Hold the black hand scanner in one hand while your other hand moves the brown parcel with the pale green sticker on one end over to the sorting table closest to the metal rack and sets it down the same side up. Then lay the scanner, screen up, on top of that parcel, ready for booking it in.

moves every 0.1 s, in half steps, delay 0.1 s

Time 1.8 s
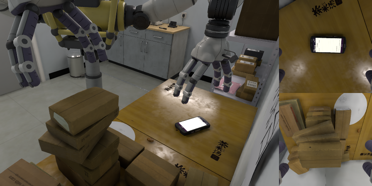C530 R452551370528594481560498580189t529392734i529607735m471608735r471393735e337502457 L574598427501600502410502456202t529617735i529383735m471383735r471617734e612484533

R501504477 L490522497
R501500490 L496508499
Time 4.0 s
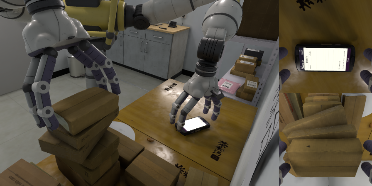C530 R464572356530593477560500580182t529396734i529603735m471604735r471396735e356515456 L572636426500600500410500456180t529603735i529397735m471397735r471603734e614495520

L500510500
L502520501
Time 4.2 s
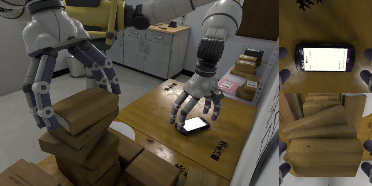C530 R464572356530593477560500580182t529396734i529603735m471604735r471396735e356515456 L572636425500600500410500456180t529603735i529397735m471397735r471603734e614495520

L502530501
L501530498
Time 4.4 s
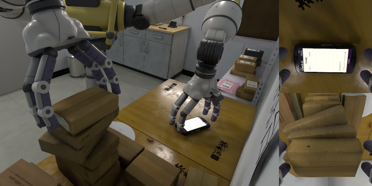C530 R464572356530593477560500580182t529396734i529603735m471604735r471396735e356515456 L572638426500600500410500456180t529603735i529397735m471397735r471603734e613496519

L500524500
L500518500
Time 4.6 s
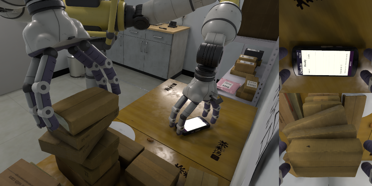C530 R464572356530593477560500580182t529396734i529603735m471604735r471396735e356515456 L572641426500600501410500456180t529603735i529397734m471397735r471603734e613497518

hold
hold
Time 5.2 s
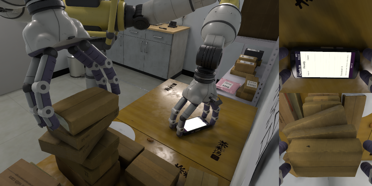C530 R464572356530593477560500580173t529401734i529600735m471600735r471400735e356515456 L572644426500600500410500456172t529598735i529401735m471401735r471599734e613497517

Rt500506500i500488500m500488500r500512500 Lt500493500i500512500m500512500r500488500
Rt500503500i500487500m500488500r500513500 L500500500t500505501i500503501m500503501r500497501
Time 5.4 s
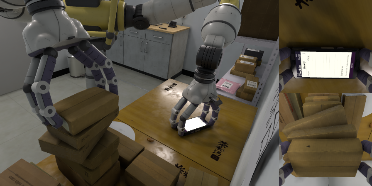C530 R464572356530593477560500580158t529409734i529593734m471592734r471407734e356515456 L572644426500600500410500456161t529593734i529407734m471406734r471593734e613497517

Rt500494501i500498501m500498501r500502501 Lt500500502i500509502m500509502r500491502
Rt500499502i500494502m500493502r500508502 Lt500494502i500514502m500514502r500484502
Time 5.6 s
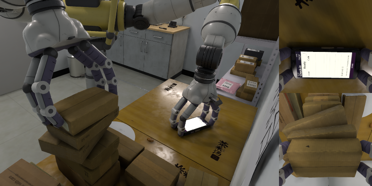C530 R464572356530593477560500580156t529408734i529590734m471590734r471409734e356515456 L572644426499600500410500456161t529594735i529407734m471407734r471594734e613497517

Rt500504502i500487502m500486502r500515502 Lt500492501i500517502m500517502r500481502
Rt500508501i500484501m500484501r500518501
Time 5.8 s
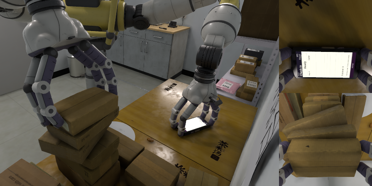C530 R464572356530593477560500580159t529405735i529590735m471589735r471408735e356515456 L572644426500600500410500456160t529594736i529409735m471408735r471594734e613497517

hold
hold
hold
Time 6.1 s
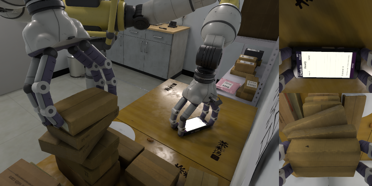C530 R464572356530593477560500580152t529408736i529586735m471586735r471409735e356515456 L572644426500600500410500456159t529594736i529409735m471409735r471594734e613497517

hold
L500492500
L500480500
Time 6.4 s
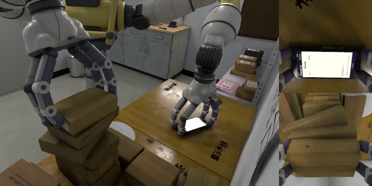C530 R464572356530593477560500580152t529409736i529586735m471586735r471409735e356515456 L572644426500600500410500456159t529594736i529409735m471409735r471594734e613497517

L500462500
L502450501
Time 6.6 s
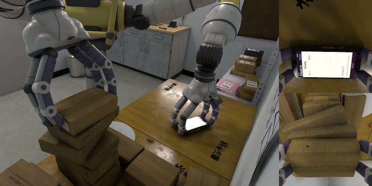C530 R464572356530593477560500580152t529409736i529586735m471586735r471409735e356515456 L572641426500600500410500456159t530594736i529409735m471409735r471594734e613497518

L509438505
R500498500 L521432510
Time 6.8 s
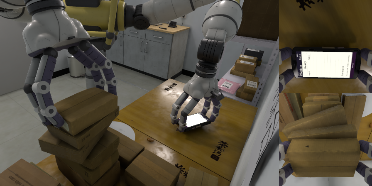C530 R464572356530593477560500580152t529409736i529586735m471586735r471409735e356515456 L573636426499600500410499456159t530594736i529409735m471409735r471594734e614496520

R499488502 L528440514
R500474503 L532456517
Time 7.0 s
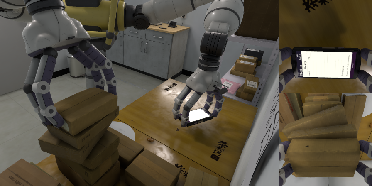C530 R464572356530593477560500580152t529409736i529586735m471586735r471409735e356515456 L575629427499600499410499456159t530594736i529409735m471409735r471594734e615494525

R502452507 L528472516
R508440518 L521482513
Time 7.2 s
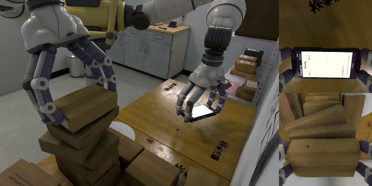C530 R464570356530593477560500580152t529409736i529586735m471586735r471409735e356514456 L577626428499600499410499456159t530594736i529409735m471409735r471594734e617495530

R520446547 L510492506
R531464577
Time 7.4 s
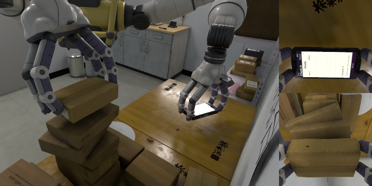C530 R464564357530593477560500580152t529409736i529586735m471586735r471409735e356511457 L580624430499600500410499456159t530594736i529409735m471409735r471594734e618495533

R538484596
R540494603
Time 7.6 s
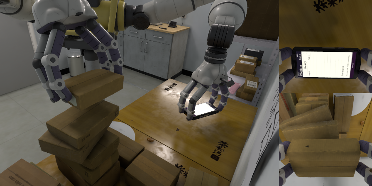C530 R468560367529593476561501579152t529409736i529586735m471586735r471409735e353507457 L580624430499600500410499456159t530594736i529409735m471409735r471594734e618495533

R543500606
R545500607
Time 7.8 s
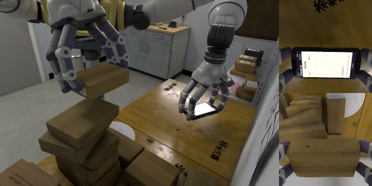C530 R471559375529593476561502579152t529409736i529586735m471586735r471409735e349504457 L580624430499600500410499456159t530594736i529409735m471409735r471594734e618495532

R544500609
R542502607
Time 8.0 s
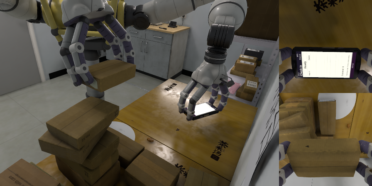C530 R477560388529592475561502579152t529409736i529586735m471586735r471409735e347502458 L580624430499600500410500456159t530594736i529409735m471409735r471594734e618495532

R544512609
R545522604
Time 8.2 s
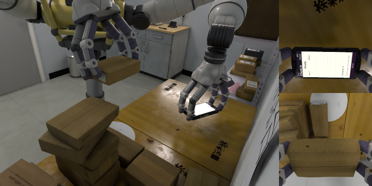C530 R480560397529592475561502579152t529409736i529586735m471586735r471409735e346500458 L580624430499600500410500456159t530594736i529409735m471409735r471594734e618495532

R541540599
R538556594
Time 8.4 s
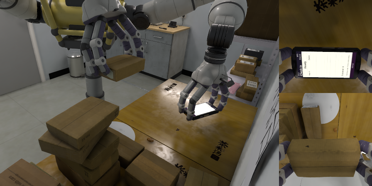C530 R484562407529592475561502579152t529409736i529586735m471586735r471409735e347498459 L580624430499600500410500456159t530594736i529409735m471409735r471594734e618495532

R531570580
R528582572
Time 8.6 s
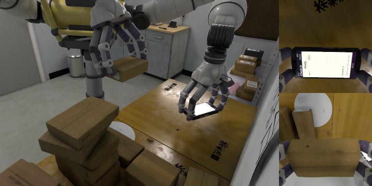C530 R488567417529592476561502579152t529409736i529586735m471586735r471409735e348498459 L580624430499600500410500456159t530594736i529409735m471409735r471594734e618495532

R526594565
R526594559
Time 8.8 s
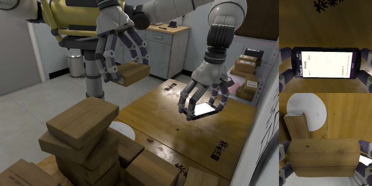C530 R491575424529593476561501579152t529409736i529586735m471586735r471409735e349500459 L580624430500600500410500456159t530594736i529409735m471409735r471594734e618495532

R523598556
R521598558501500498500
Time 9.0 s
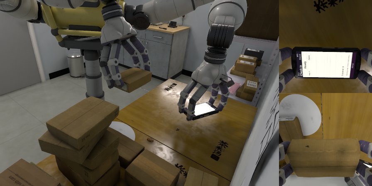C530 R494585430529593476561501579152t529409736i529586735m471586735r471409735e351504458 L580624430500600500410500456159t530594736i529409735m471409735r471594734e618495532

R521596555
R521596558
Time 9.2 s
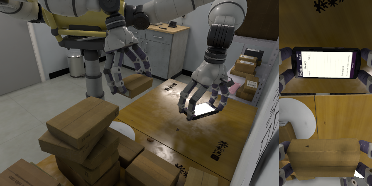C530 R496595436529593476561501579152t529409736i529586735m471586735r471409735e354507457 L580624430500600500410500456159t530594736i529409735m471409735r471594734e618495532

R521594555
R521598555
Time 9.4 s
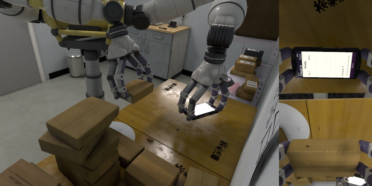C530 R499607443530593476561501579152t529409736i529586735m471586735r471409735e357511457 L580624430500600500410500456159t530594736i529409735m471409735r471594734e618495532

R519598551r500518502
R516594540e522580490
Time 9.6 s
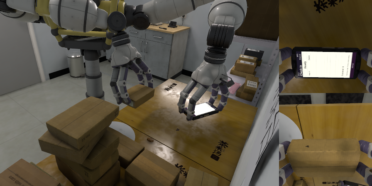C530 R501618449530593476561501579152t529409736i529586735m471586735r471410735e360515457 L580624430500600500410500456159t530594736i529409735m471409735r471594734e618495532

R509590529e507618482
R504582517e502614486
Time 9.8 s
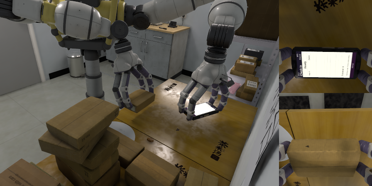C530 R503628453529593477561501579152t529409736i529586735m471586735r471410735e363521456 L580624430500600500410500456159t530594736i529409735m471409735r471594734e618495532

R502562507e497588492
R502546504e495576493
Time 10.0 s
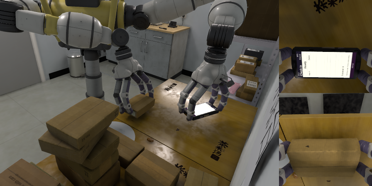C530 R503636454529593477561500579152t529409736i529586735m471586735r471410735e364534455 L580624430500600500410500456159t530594736i529409735m471409735r471594734e618495532

R500530500e497556497 L500496500
R498520499
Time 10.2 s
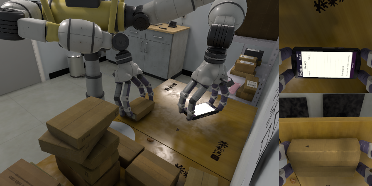C530 R503639454530593477561500579152t529409736i529586735m471586735r471410735e363542454 L580624430500600500410500456159t530594736i529409735m471409735r471594734e618495532

hold
R499510502
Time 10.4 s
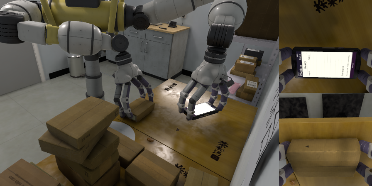C530 R503641454530593477561499579152t529409736i529586735m471586735r471410735e363545454 L580624430500600500410500456159t530594736i529409735m471409735r471594734e618495532

hold
hold
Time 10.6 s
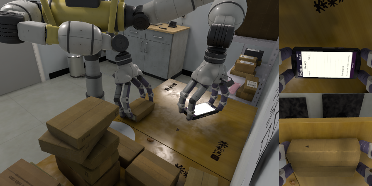C530 R503641454530593478561499579152t529408736i529586735m471586735r471410735e363545454 L580624430500600500410500456159t530594736i529409735m471409735r471594734e618495532

R499508502t500503501i500493501m500493501r500510501
R499504502t500501500i500499500m500499500r500501500 L499498502
R496496502t500498500i500502500m500502500r500498500 L489498504
R495484503t500496500i500504500m500504500r500496500 L475498508
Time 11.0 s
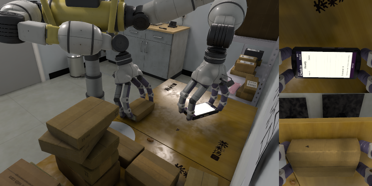C530 R503641454530593478561500579153t529408736i529587735m471587735r471409735e363545454 L580624430500600500410500456159t530594736i529409735m471409735r471594734e618495532

R492460506t500491500i500511500m500510500r500491500 L456498512498496499500
R488438508t500485499i500520500m500519500r500482500 L439498519498492499500
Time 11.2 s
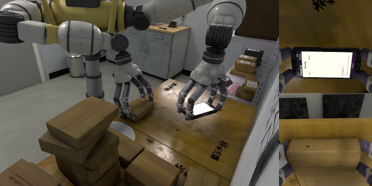C530 R503640455530593477561500579157t529406736i529589735m471589735r471407735e362545454 L578624431499600500410500456159t530594736i529409735m471409735r471594734e618495532

R472422511t500489499i500515500m500515500r500489500 L418498525500486500500
R454420511m500508499 L404498528502480501500
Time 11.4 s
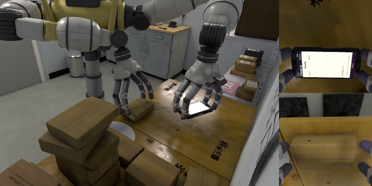C530 R502634455530592477561500579177t529397736i529600735m471599735r471397735e361541453 L572624432500600500411500454159t530594736i529409735m471409735r471594734e616492531

R425430507 L394498531502476501500
R405446506t500501500r500501500e411462487 L389496534500476503500
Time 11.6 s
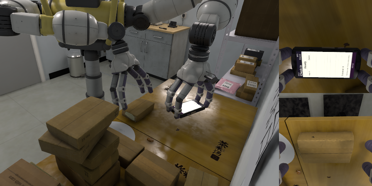C530 R497625456530592476561500579189t529392735i529607735m471607735r471392735e357537453 L563624435501600500415501448159t530594736i529409735m471409735r471594734e613488528

R391462504e401468489 L389496534500476503500
R391466504e396474492 L390498532502476504500
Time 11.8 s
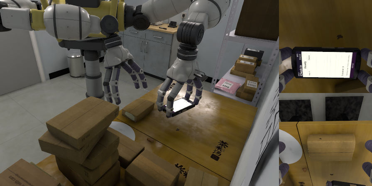C530 R491621457530592476561501579190t529392735i529607735m471607735r471393735e348533451 L554624437502600500419501442159t530594736i529409735m471409735r471594734e608483524

R390472505e398484496 L390500532502476504500
R395474505e404482502 L390500532502478504500
